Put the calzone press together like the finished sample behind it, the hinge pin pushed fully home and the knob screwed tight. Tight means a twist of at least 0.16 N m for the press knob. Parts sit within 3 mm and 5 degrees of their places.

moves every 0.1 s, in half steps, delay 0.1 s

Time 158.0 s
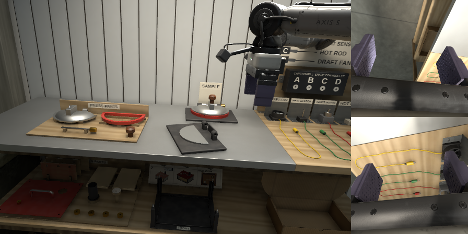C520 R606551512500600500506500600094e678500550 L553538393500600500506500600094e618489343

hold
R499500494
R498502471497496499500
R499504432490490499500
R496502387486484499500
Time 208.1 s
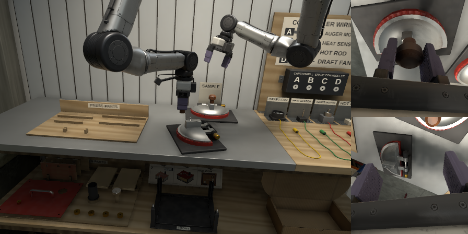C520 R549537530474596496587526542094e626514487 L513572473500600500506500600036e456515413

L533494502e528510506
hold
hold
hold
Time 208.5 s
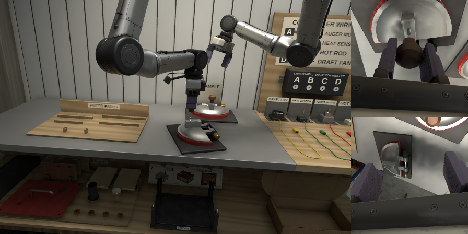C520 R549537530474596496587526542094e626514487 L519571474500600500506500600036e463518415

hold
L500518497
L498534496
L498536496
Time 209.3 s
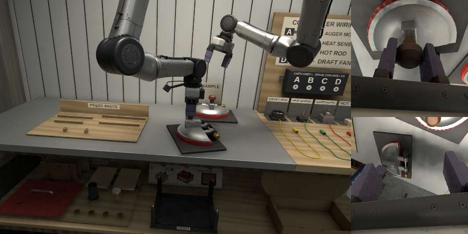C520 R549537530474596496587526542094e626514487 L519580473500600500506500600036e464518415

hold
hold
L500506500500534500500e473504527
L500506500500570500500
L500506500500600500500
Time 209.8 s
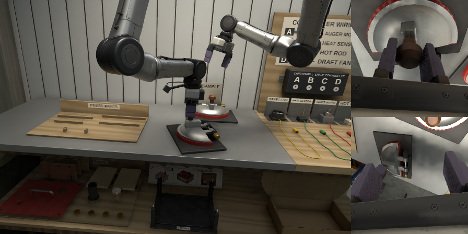C520 R549537530474596496587526542094e626514487 L519580473500600500514500599036e462518416

L500506500500616500500e436502584
L500506500500624500500
L500506500500626500500
L498506499500628500500e456492594
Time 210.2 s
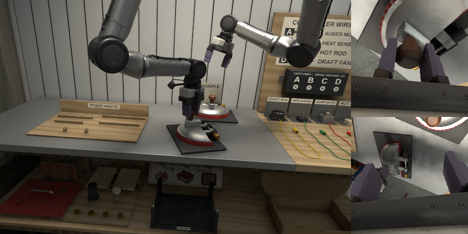C520 R549537530474596496587526542094e626514487 L519580473500600500579500561036e450519432

L498506499500628500500
L498506499500626500500
L498506499500626500500e479484589
L498506499500626500500
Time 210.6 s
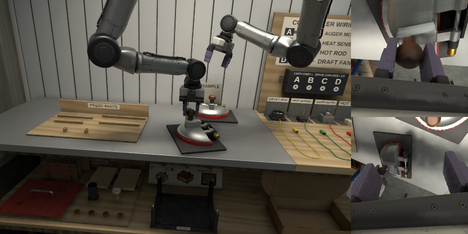C520 R549537530474596496587526542094e626514487 L519580473500600500594500465036e442516455

L497506498500628500500
L496506499500628500500
L496506499500628500500e500478584
L496506499500626500500
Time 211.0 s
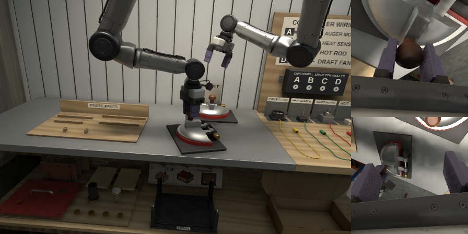C520 R549537530474596496587526542094e626514487 L520580473500600500541500409036e440513468

L496506499500626500500
L496506499500628500500e516474583
L497506500500626500500
L497506500500628500500
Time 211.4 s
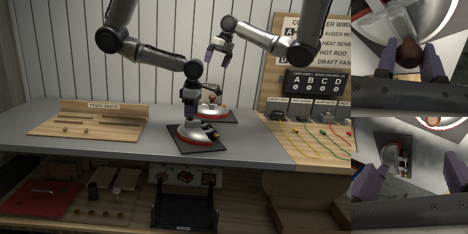C520 R549537530474596496587526542094e626514487 L520580473500600500445500417036e444507489

L497506500500628500500
L497506500500626500500e544464582
L497506500501626498500
R500500500 L497506500501626498500
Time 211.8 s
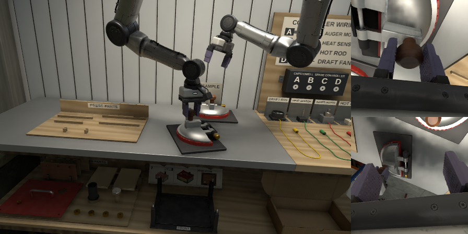C520 R549537530474596496587526542094e626514487 L519580473500600499402500480036e450502501

L498506503500622500500e545472553
L498506503500622500500e522488524
L499506502501620498500e505496506
L499506502501620498500e505498504
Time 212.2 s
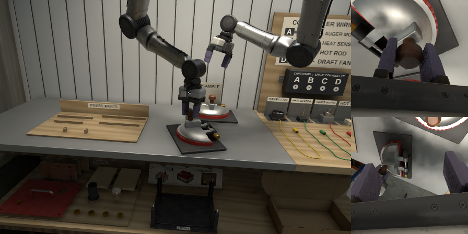C520 R549537530474596496587526542094e626514487 L519580473500600500422500563036e458496512

L499506502500620500500e505498504
L499506502500612500500e498502496
L500506500500596500511e510496507
L500506500500564500500
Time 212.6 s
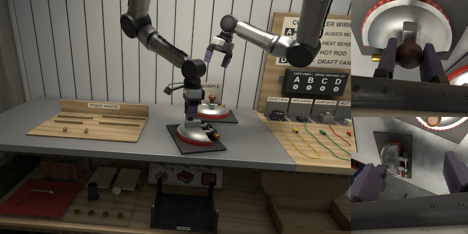C520 R549537530474596496587526542094e626514487 L519580473500600500494500600036e459496513

L500506500500530500500
hold
hold
L498500499
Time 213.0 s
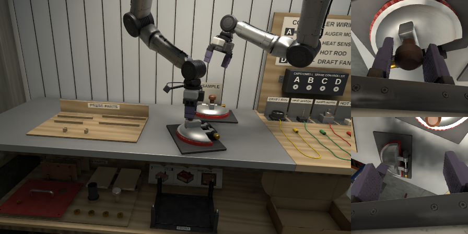C520 R549537530474596496587526542094e626514487 L519581473500600500522500597047e462495515

hold
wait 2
L500500500500466500500
L500500500500430500500
L498500499500400500500
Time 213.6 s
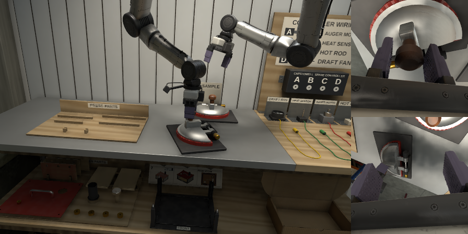C520 R549537530474596496587526542094e626514487 L519581473500600500515500599047e460495514

L500500500500386500500
L500500500500376500500
L500502500500374500500
L500502500503376500500
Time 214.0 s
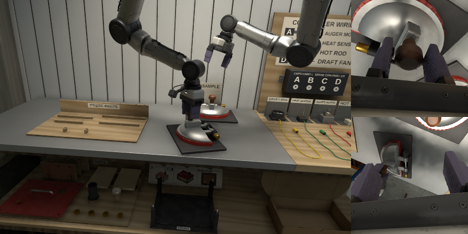C520 R549537530474596496587526542094e626514487 L519581473500600499431500572047e447504496

L500500500502376501500
L500500500500376500500
L500500500501376498500
L500500500502376501500
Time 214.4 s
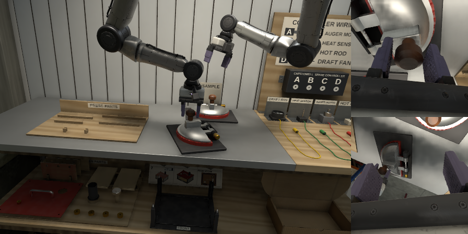C520 R549537530474596496587526542094e626514487 L519581473500600499400500503047e442509484

L501500498500374500500
L500502500500376500500
L500502500502376501500
L500500500502376501500
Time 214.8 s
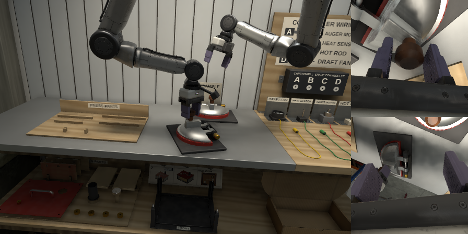C520 R549537530474596496587526542094e626514487 L519581473500600499444500417047e441514463

L503500500500376500500
L500500500500376500500
L500500500502374501500
L500500500502374501500
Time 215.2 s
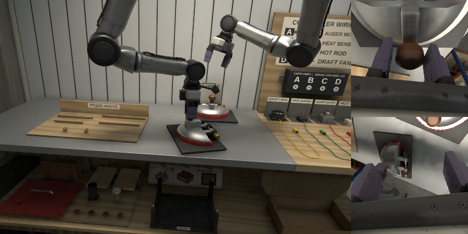C520 R549537530474596496587526542094e626514487 L519581473500600499530499405047e444517445

L501500498500374500500
L500500500500376500500
L500500500502376501500
L502500501502376501500
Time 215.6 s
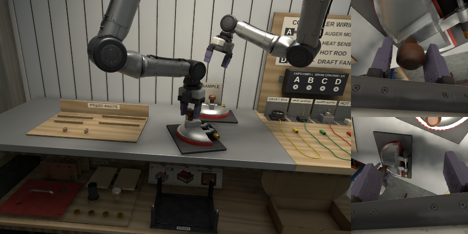C520 R549537530474596496587526542094e626514487 L519581473500600499594500465047e454519426

L503500500500376500500
L502500501500376500500
L500500500502376501500e594488425
L502500501502376501500
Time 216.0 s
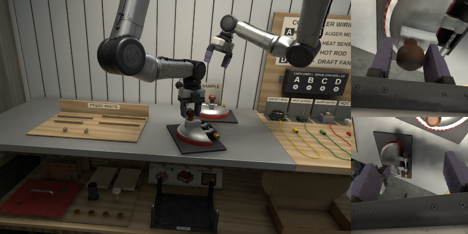C520 R549537530474596495587526542094e626514487 L519581473500600499591500541047e467518413

L503498500502378501500
L504498501502392501500e602476456
L502500501502414501483
L499500504502450501500
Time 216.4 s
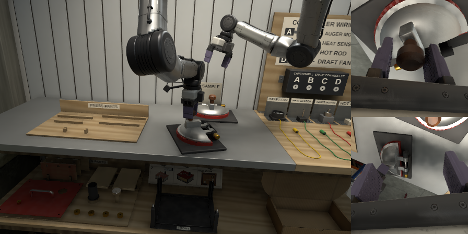C520 R549537530474596495587526541094e626514487 L519581473500600499528501596047e488514400

L502500501500480500500
hold
hold
hold
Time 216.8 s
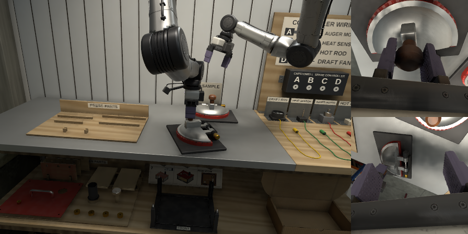C520 R549537530474596496587526542094e626514487 L519581473500600500505500600037e495512398

L502498501500502500493
L502498501500502500504
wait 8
L499496502
hold
hold
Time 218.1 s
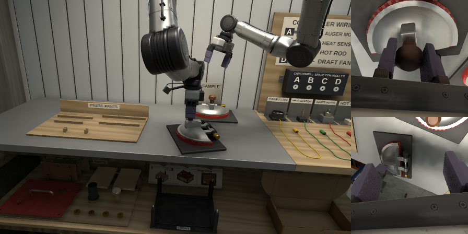C520 R549537530474596496587526542094e626514487 L519581473500600500506500600037e495512399

L500498500
L500498500501504498500
L500498500501532498500
L500496500500566500500
